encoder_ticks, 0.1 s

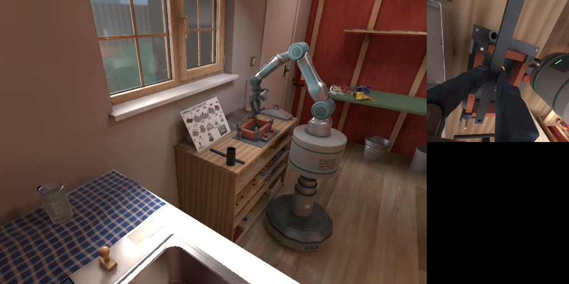R joints -46 29 106 -1 56 -92, 361 345 151, -13 -15 -98, -65 -74 20, 19. Torso joints 170. Base. Camera -1338 847 822, 87 -7 -48, -8 -100 1
1519,2374,3257,2041,2687,1002,19,170,0,0,2048

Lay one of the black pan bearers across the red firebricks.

1504,2378,3250,2044,2690,1016,0,170,0,0,2048
